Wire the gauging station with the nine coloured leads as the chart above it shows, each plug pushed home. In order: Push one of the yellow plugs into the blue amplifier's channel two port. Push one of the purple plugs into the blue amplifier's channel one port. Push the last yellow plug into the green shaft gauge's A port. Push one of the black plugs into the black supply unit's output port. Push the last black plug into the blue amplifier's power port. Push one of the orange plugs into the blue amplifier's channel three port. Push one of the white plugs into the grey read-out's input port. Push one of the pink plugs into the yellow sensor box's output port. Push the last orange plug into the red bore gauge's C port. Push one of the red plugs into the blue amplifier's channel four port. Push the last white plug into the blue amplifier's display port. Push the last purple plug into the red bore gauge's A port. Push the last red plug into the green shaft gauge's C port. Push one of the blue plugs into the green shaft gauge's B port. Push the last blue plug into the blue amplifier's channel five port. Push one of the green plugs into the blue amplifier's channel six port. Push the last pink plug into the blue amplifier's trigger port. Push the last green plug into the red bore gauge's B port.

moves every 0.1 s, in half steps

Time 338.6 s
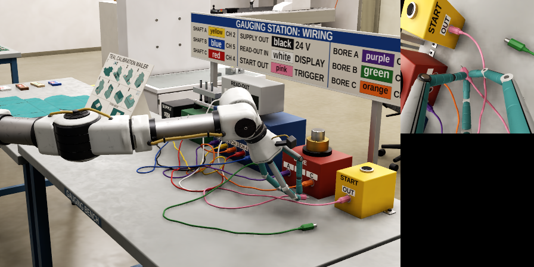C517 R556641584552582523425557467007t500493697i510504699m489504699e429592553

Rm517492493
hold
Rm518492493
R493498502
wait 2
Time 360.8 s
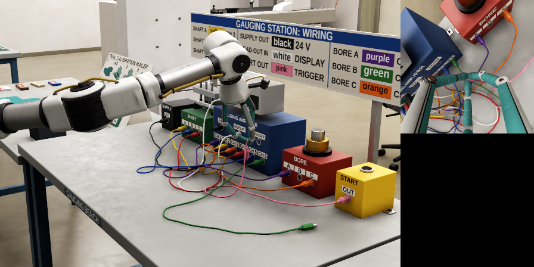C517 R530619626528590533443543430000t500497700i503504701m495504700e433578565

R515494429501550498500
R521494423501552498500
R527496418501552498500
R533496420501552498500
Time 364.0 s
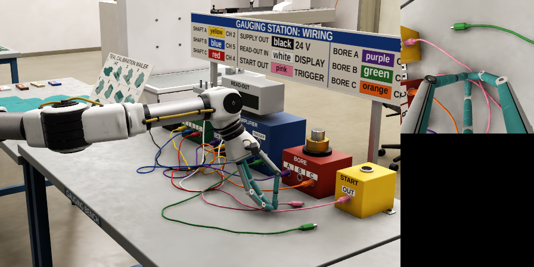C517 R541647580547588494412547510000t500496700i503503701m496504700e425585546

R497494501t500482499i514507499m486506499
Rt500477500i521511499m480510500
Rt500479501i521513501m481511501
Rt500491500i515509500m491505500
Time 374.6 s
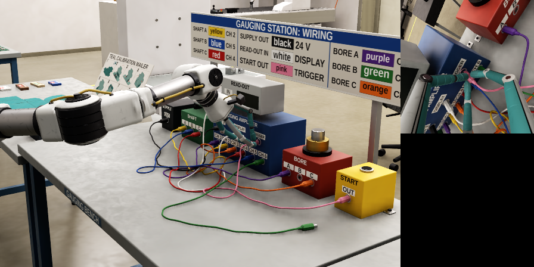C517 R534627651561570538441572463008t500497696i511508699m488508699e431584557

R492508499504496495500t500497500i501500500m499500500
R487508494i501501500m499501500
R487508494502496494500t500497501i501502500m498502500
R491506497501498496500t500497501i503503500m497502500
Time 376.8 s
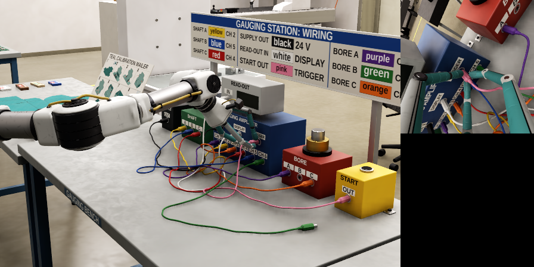C517 R534628650562567540444574463011t500485698i509505699m491506698e429586554

Rt500514496i481488491m520487491
Rt500516495i478486489m523485489
Rt500517494i475485487m526484487
Rt500520492i471482484m529482484
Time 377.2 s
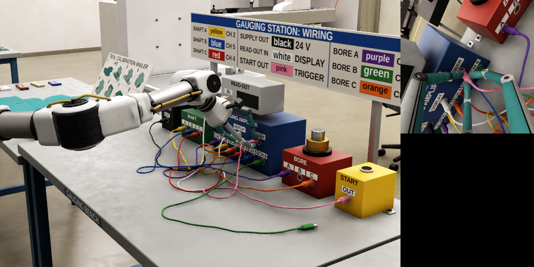C517 R534628650562567541444574463011t500486698i508506698m491506698e429586554

R499494504t500523491i468481482m532480482
Ri468480482m533479482
R501494504
R504494508
R508494509
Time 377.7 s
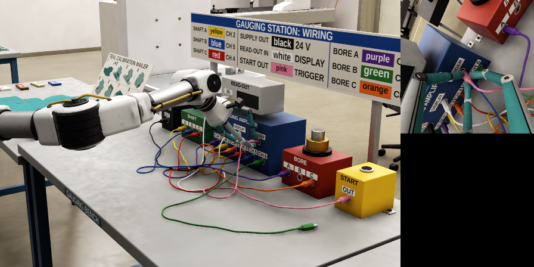C517 R534628650562567540444574463010t500487697i508506698m491506698e430586554

R513494513t500521492i467479481m533478481
R518494516
R523494520t500519493i467477481m533476481
R515496513t500517494i468476480m531475482
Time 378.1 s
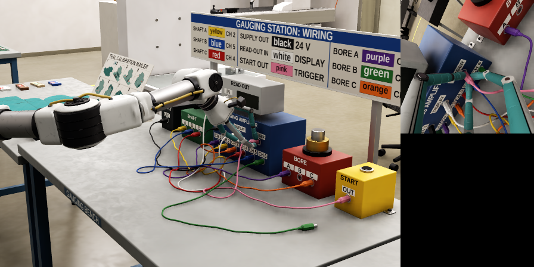C517 R535627651562567540444574463009t500491695i507510698m492510698e430586556

R502498507t500518493i469476482m531476482
R497498501
R496498501
R496498501
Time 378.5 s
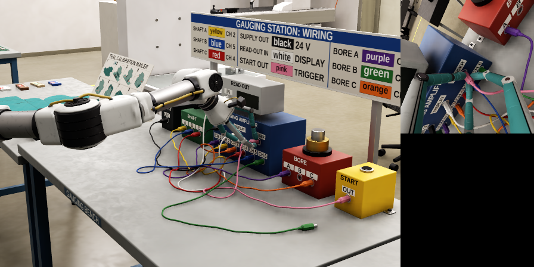C517 R535627651562567540444574463009t500491695i507509698m492510699e430586556

hold
hold
Rt500520492i469478482m531478482
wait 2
R502496507e505498510
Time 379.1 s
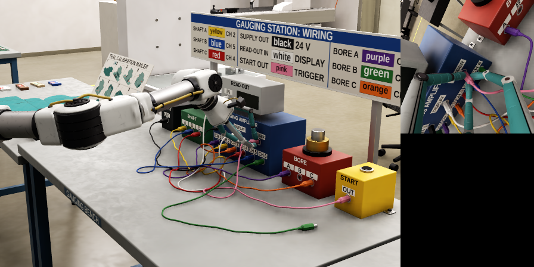C517 R535628651563567541444575463009t500491695i507509698m492509699e430586555

R507496511e504498512
R514496515
R520496517
R513496513t500517494i469476482m531476482
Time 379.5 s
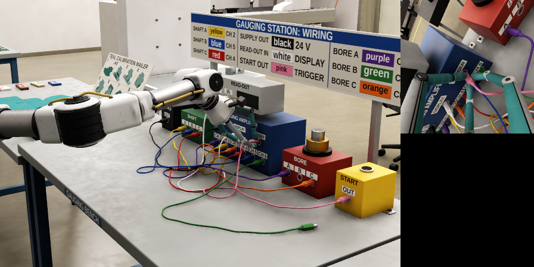C517 R535627651562567540444574463010t500493694i507511698m493511698e431585557

R503498505
R496500501
R494500500
hold
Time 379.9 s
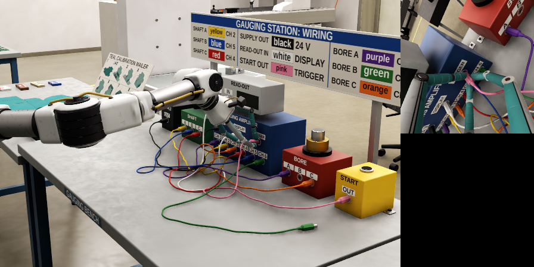C517 R535627651562567540444574463009t500492695i507510699m492510699e430585556

Rt500518493i470477482m531477482
hold
hold
R497498503t500509497i484488493m516488493
R495498503t500499500i500500501m500500501
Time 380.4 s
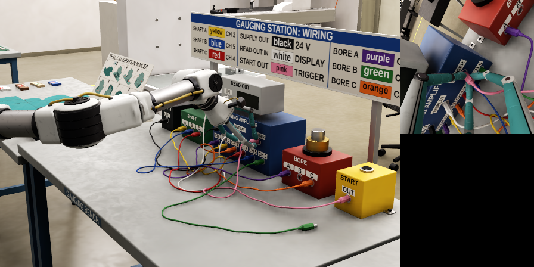C517 R535627651563567541444575463009t500491695i507510699m492510699e430585555

R492500499i501500500m499500500
R486502497t500498500i501500499m499500499
R485502495i501500499m499500499
R485502495499500502500
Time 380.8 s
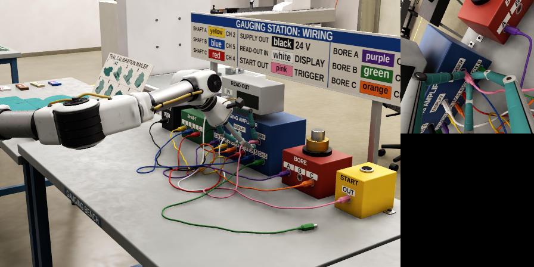C517 R534628651563567541444575463015t500488695i510511699m490511699e429585554

R489500496
hold
Ri499500500
Ri498500499
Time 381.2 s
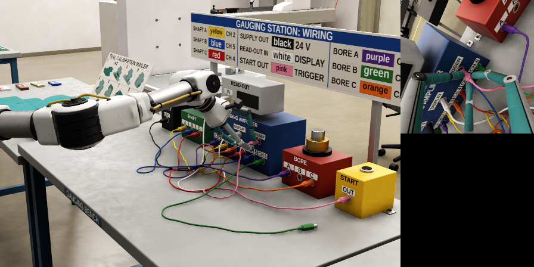C517 R533628650562567540444574463016t500488695i510511699m489512699e429585554

hold
Ri498499499
Rt500491504i504496501m501494501
R498498499t500490504
Rm502494500
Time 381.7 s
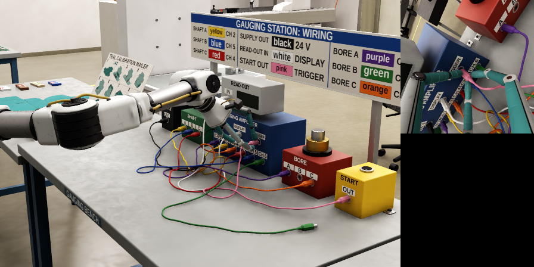C517 R533629650562567540444574463019t500480699i513509699m489507700e429585553

Rm505496500
R497496501
Rt500504499i494497498m506496497
Rt500513496i484491493m516491492
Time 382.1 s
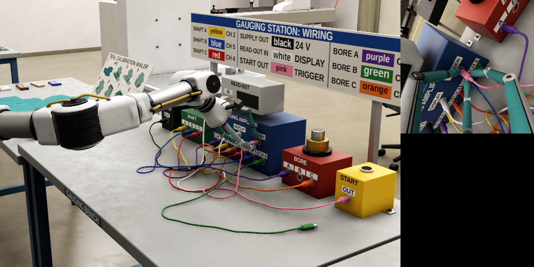C517 R533629650562567540444574463019t500478699i514508700m491505701e429585553

Rt500520493i474485488m525486486
R499494502t500515495i478488490m522488489
R499490502t500510497i483491493m517490492
Rm517490492
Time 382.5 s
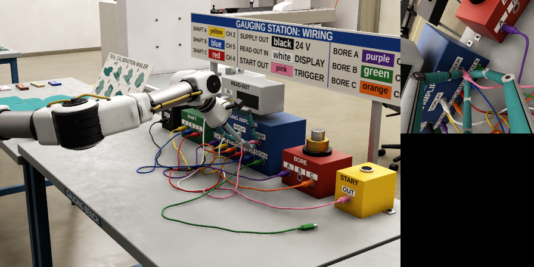C517 R533629650562567540444574463011t500484697i510506698m494504698e429585554

Ri483490493
Rt500511497i481488492m521488490
Rt500513496i478487490m523487488
Rt500515495i476485488m526485486
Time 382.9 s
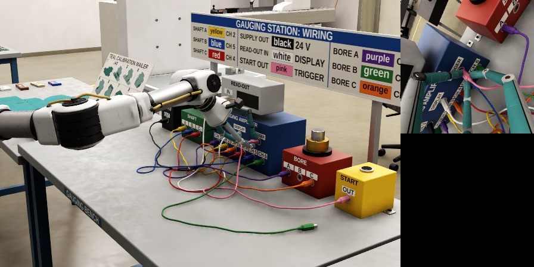C517 R533628650562567540444574463010t500484697i509506698m493504698e429585554

hold
Rt500511497i482489492m520489491
Rt500504499i494496498m507496497
Rt500499500i501500500m499500500
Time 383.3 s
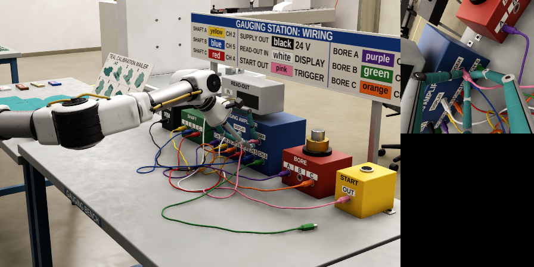C517 R533628650562567540444574463011t500484697i510507698m493504699e429585554

R497496501501500498500t500498500i501500500m499500500
R496496501i501500500
Rm500499499
Rt500501500m501499499
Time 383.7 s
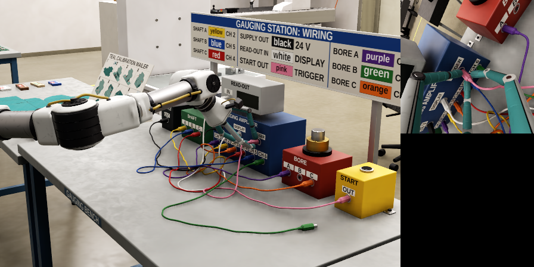C517 R533628650562567541444574463015t500483697i511508699m490506699e429585553

R496498501t500502500i500499499
Rt500503500
Rt500503500
Rm502498499
Rt500503499
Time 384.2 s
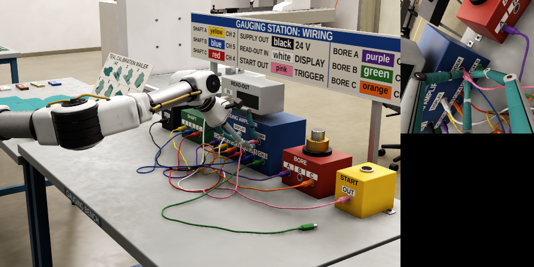C517 R533628650562567541444575464015t500484698i512508698m490506699e429585553

Rt500503499i499499500m503498499
R496496499501500498500t500504499i498498500
R494498498503500497500t500504499
R491498497505502491500t500505499m504497499
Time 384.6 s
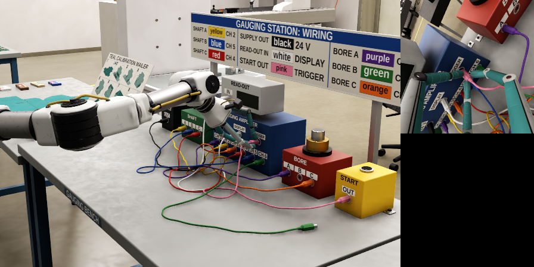C517 R533628650563566541445575464014t500485697i512508699m490506699e429586553

R485500493508502488500i498498499
R484500492509500486500
R482502490509500484500
R484500492509500486500t500504499m505498498
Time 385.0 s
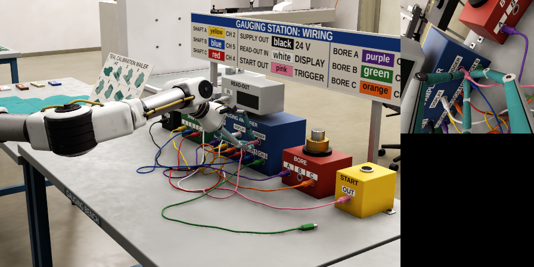C517 R532628649568558544451581468011t500488697i512507699m491504699e426587548

R489500496i497499499m505498498
hold
Ri497499499
hold
Rt500500499m502499499
Rt500496502i499499500m502500500
R497498503t500500501i495497498m505497498
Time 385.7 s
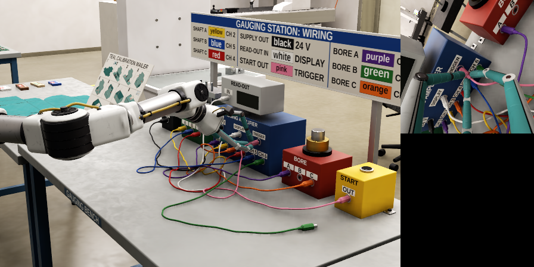C517 R531628648570556545453583470009t500488697i511506698m493504698e425588546

Rt500504500i491495497m509495497
R498498506t500504499i493496497m507496497
Rt500504499i492496497m508496497
Rt500505499i491495497m509496497
